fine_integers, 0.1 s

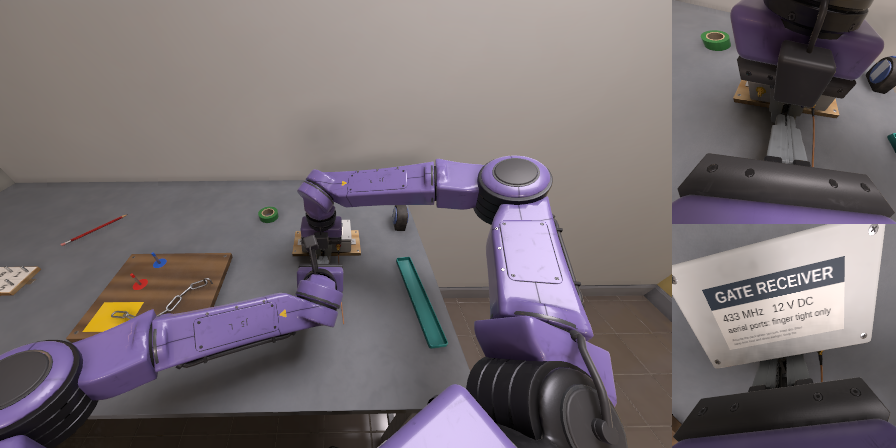R 516 -245 882, 0 0 -100, -52 -85 0, 13. L 485 -227 898, 73 -44 -52, -52 -85 0, 1. Base. Head -31 42. Camera 121 -45 1393, 64 -39 -67, -52 -85 0
51611,-24459,88178,30222,-8525,-7,1348,48472,-22705,89813,24401,-6846,13635,77,0,0,0,-5458,7304

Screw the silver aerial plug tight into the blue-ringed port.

51405,-24862,88588,30235,-8501,-14,1332,48427,-22626,89824,24365,-6842,13626,96,12,0,13,-5440,7312
